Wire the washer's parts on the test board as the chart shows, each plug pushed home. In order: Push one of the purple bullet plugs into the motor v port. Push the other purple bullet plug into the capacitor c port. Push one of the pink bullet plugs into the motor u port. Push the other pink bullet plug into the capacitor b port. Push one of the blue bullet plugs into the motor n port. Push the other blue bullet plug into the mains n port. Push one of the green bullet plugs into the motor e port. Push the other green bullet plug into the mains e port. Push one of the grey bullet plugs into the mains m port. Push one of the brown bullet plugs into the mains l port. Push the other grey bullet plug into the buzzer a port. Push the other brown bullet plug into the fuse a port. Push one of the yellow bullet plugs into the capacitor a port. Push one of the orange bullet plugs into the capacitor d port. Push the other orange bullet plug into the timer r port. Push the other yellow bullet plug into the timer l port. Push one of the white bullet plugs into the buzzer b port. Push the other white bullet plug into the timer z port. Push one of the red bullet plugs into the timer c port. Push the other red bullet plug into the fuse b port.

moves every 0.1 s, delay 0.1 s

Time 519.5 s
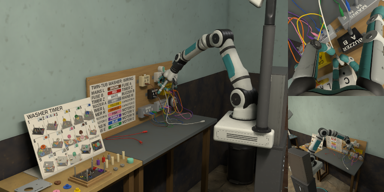C513 R525623855454583532432444547019t500483633i609465632m511514633r489514633l388464630e603533754

R500496500
R502494499501500501500r512498494
R503493498
R504491498501500502500
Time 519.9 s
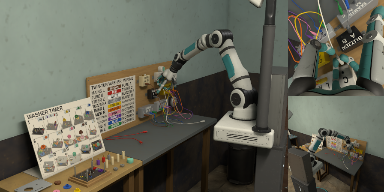C513 R525622855454583532432443547019t500483633i609465632m511514633r489514633l388464630e603532753

R504490499501500502500m487499494
R503489499501500502500r512498493
R503490498t500500501
R505493497501500501500m487499493r513499493
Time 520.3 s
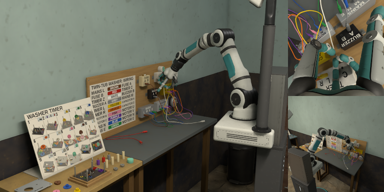C513 R526619855452581533433442546018t500484631i609465632m511514633r489513633l388464630e605531751

R507498494500500501500m486499493
R510505488496500501500
R511514483493500502500t500500501m486498493r513499493
R506526482488500502500m486498492
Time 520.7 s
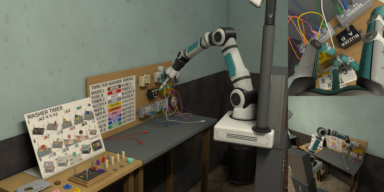C513 R529620851451582530434442548019t500483633i609465632m511515633r489513633l388464630e607530750

R499533484486499502500r514499493
R493536488487498501500t500500499m486497492r514500493
R491533490489498500500
R489527494493499498500
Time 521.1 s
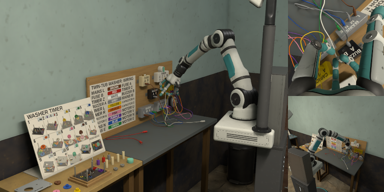C513 R528634845449585514434451558019t500483633i609465632m511515633r489513633l388464630e603535757

R490518498
R495509499499500499500m485497492r515500493
hold
Rm485496491
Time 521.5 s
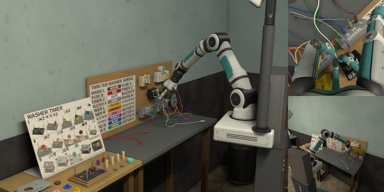C513 R525641844451587510433455559019t500483633i609465632m511515633r489513632l388464630e600538760

hold
hold
Rt500501500r516500493
hold
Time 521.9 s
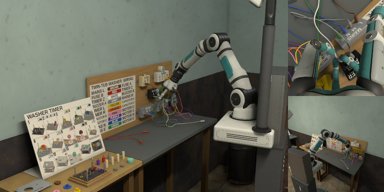C513 R525641844451587509433456559019t500483633i609465632m511515633r489513632l388464630e600538760

Rr516501493
hold
Rt500501499m484495490
R500498500r517501493
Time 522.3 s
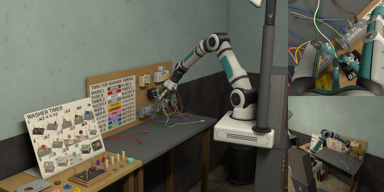C513 R525641844451587509433456559019t500483633i609465632m511515633r489513632l388464630e600538760

R497496502501497500500
R495495504501495500500
R494496504500496500500
R494497504
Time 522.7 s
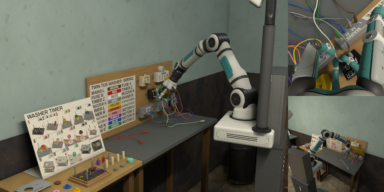C513 R523640845451587508430455556019t500483633i609465632m511515633r489514633l388464630e599539762

R495498504503501503500t500500499m483494489
R496498504506503505500r517501493
R496497504508504507500
R496498504508504508500r517503494
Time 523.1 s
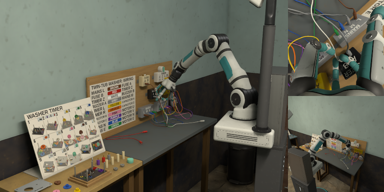C513 R521640846448585512433451555017t500483632i609465632m511512632r489512632l388464630e599539761

R497497503506503506500m483498491
Rt500500501m482499492r518505495
Rm482500492
Rt500500502m482501493r518506495
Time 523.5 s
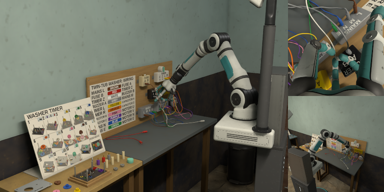C513 R520640847442579520439442554015t500483631i609465632m511510631r489511631l388464630e600537760

Rm482502493
Rr518507495
Rm481503493
R498497501t500499501r518508495
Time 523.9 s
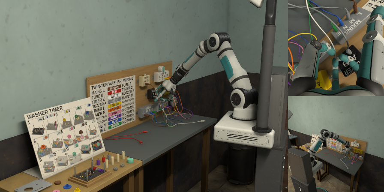C513 R521640847442579520439442554015t500484633i609465632m511511631r489511631l388464630e600537760

R497497501502500502500m481504493
R495497502506502505500m481505494r519509496
R494497503509503507500
R493496504509503508500m481506494
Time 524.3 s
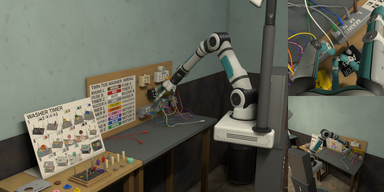C513 R520640848440577523441438552016t500483633i609465632m511511631r489512631l388464630e601537759

R493496505507503506500m480507495r520510497
R494497504504502503500r520510496
R494497504m480507495
R494497505m480508495r520511496
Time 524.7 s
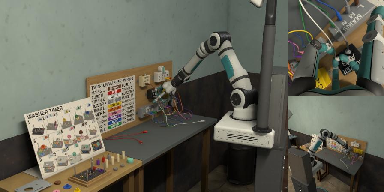C513 R519640848436569532448430548016t500483633i609465632m511511631r489512631l388464630e601536758

R494498505m479508496r521512497
Rm479509496
R494498504m479510496
Rm479510497r521513498
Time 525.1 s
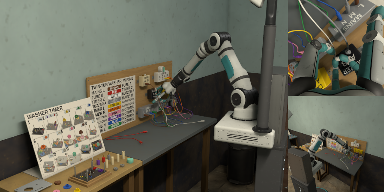C513 R519640848435569532448429548016t500483633i609465632m511511631r489512631l388464630e601536758

Rm478511497r521514498
Rr522514498
Rm478512497
R495499504t500497500m479515498r521517498
R497499502t500493500m482519498r518521498
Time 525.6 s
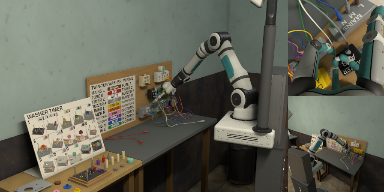C513 R519640848435569532448429548017t500483633i609465632m511511631r489512631l388464630e601536758

R499500501t500488499m484523498r515525498
R499499501t500488499m487525497r513527497
R499498501t500494500m488523498r512525498
R499497501t500499500m488520497r512521497
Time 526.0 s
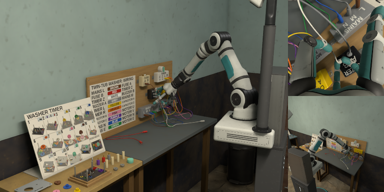C513 R520642847435569532448429548042t500469632i609465632m511525631r488526631l388464630e601536758

R499496501m490516499r513519498
R499495501t500501500m491513499r512516498
R499494501m491511500r512513499
R499494501m492509500r511511499
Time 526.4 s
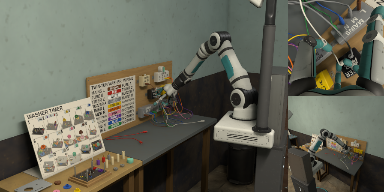C513 R521643846435569532448429548048t500470632i610465632m512531631r488532632l388464630e601536758

R500493501m492507501r511509499
R502493499m492506501r510507499
R505492496t500502500m501499501r499499500l499500499
R510490493502499501500i502499498m505495500r495494499l500501500
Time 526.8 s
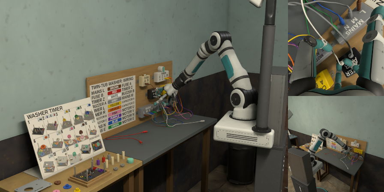C513 R522643846435569532448429548051t500471633i610465632m512533634r487534634l388464630e602535757

R516490489502499500500m506493498r495492498
R520493485501499496500m504494499r496493499l500500499
R522492484501499493500i504499496m502498500r498497500l497498497
R525490482499500491500m499497500r501496500l496498496
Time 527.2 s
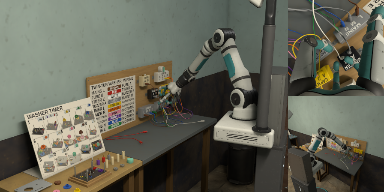C513 R528639841437571533445430546044t500472633i609465633m518526632r482526633l392465633e606531753

R527488481497501489500t500501500i503499497m500499500r500499500
R527489483497503487500i502499498l499500498
R526491485497505487500t500499500i503499497m499498500r501498500l498499498
R526493486497508487500t500499500r502498500l496499496
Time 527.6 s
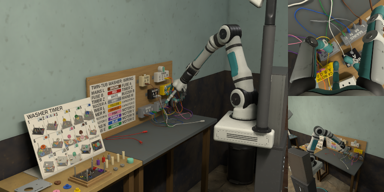C513 R541635833453582532435443550042t500473632i610464632m518524633r482524633l391464632e612525740

R530496488494513488500l497499497
R533500491492518490500i504499496m499499500l497499497
R536504494490522491500l497499497
R536507496490525492500
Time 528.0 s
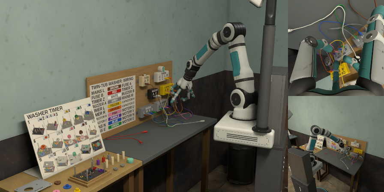C513 R554635829471590532440457567040t500472632i610465632m516523633r484523633l389464631e614523735

R535509498490527493500
R533511499489529494500
R531513501489530496500
R529515503490529497500
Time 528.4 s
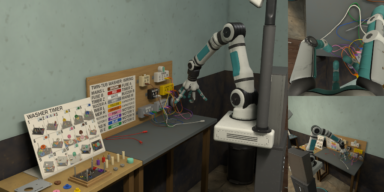C513 R569639828491596525470474592039t500472632i610465632m516523632r484523633l388464630e615523737

R528516504490529498500
R526518504490530500500
R524520506491530501500
R522521507492530501500
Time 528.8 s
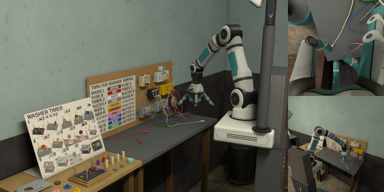C513 R581647830501599511514489598039t500472632i610465632m516523632r484523633l388464630e613526745

R520523508492529502500
R516525509493529503500
R512527510494527504500
R507527510496523504500
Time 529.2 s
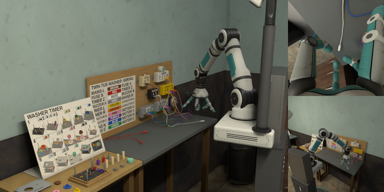C513 R589659834499600498559502581039t500472632i610465632m516523632r484523633l388464630e613533759

R502525509497518503500
R499520507498513502500
R499510503
R500502500500502501500
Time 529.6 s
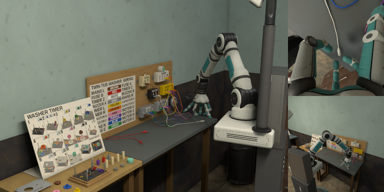C513 R589668837495600495574507567039t500472632i610465632m516523632r484523633l388464630e613538766

hold
hold
R500508498501501500500
R500517497501503500500
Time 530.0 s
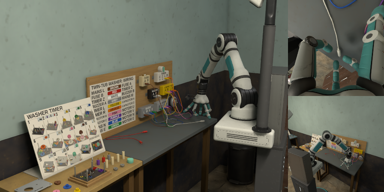C513 R588668838495600495574507566039t500472632i610465632m516523632r484523633l388464630e613539767

R500521497501503500500
R500520498501502500500
R500516498
R501511499
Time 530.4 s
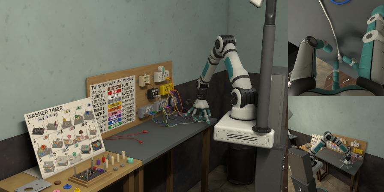C513 R588678837495600496577507564039t500472632i610465632m516523632r484523633l388464630e611543771

R501506499500500500500
R501504499
hold
hold
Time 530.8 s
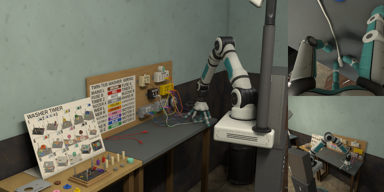C513 R588680837495600496577506563039t500472632i610465632m516522632r484522632l388464630e611544772

Rt500502500i503499497m499499500r501499500l499500499
Rt500505500m497496500r503496500
Rt500508500m495494500r505494500
Rt500504500m498497501r502497501l498499498
Rt500504500m501501501r502497501
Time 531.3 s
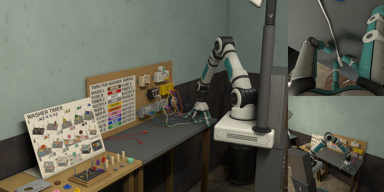C513 R588680837495600496577506564028t500478633i610465632m513518632r487518632l390464632e611544772

Rt500504500r503497500
Rr503496500
Rt500500499i502499498m498499499r501500499
Rt500500498i500499500m497497499r501500499l501501501
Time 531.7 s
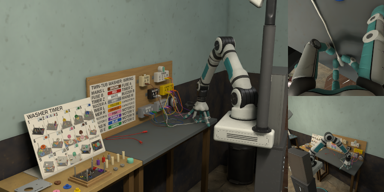C513 R588680837495600496577506564023t500483632i610465632m514518632r489515632l388464630e611544772

Rt500502497i496501503m496495498r502499498l505502504
Ri494502505l507502506
Rt500503499i494502505m496497498r503498498l507502505
Ri494502505l504501503
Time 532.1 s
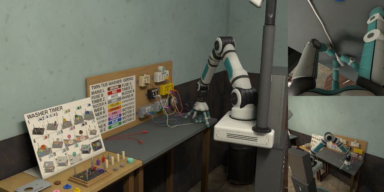C513 R588681837495600496577506564021t500483630i607465635m513515631r488514631l395466636e611544772

Ri494502505m496498499r503498499l503501502
Ri495502504m496497499r503498499
Rt500502499m496497498
hold
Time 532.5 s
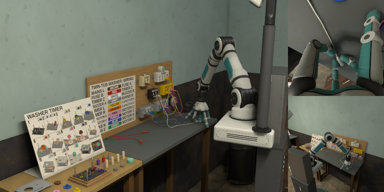C513 R588681837494600496577507563018t500485630i604466637m512514632r488513631l402468641e611544772

Rr504499499
Rl497499498
R500498499t500502500m496497498
R500495499
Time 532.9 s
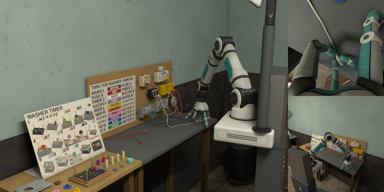C513 R588680837494600496577507564017t500486630i603466638m512514632r488512631l403469642e611543772

R501490499i497501502r504499499
R501485499t500496503i509497492m497500501r502502502l488496491
R500480499t500495503i510497492r502503502
R500478499m496500500r503503501
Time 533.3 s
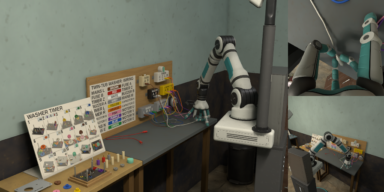C513 R588677837495600496577507564017t500486631i602467639m513514633r488512632l399467639e612542770

R501480499t500497501i506498495l494498495
R501484499t500499500m495499498l496499496
R500491499t500501499r504501499l497499497
Rm494499498
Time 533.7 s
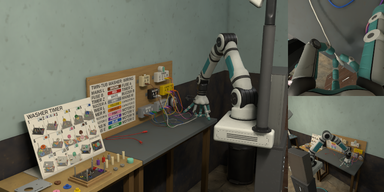C513 R588668837495600496577507564022t500481633i612464630m512514634r488515634l389464631e613538766

Rm494499497r505500498l496499496
Rt500501500
R501497499m494499497r506500498
R503485496501495499500m494499497
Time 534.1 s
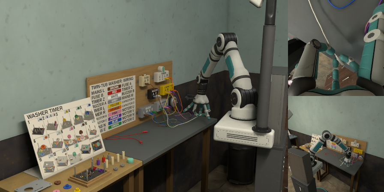C513 R588668837495600496577507564021t500482632i612464630m512514634r488515634l389464631e613538766

R504471493502488498500r506499498
R502462491503481497500m493499496
R498459491504477496500r507499497
R493460493505474496500
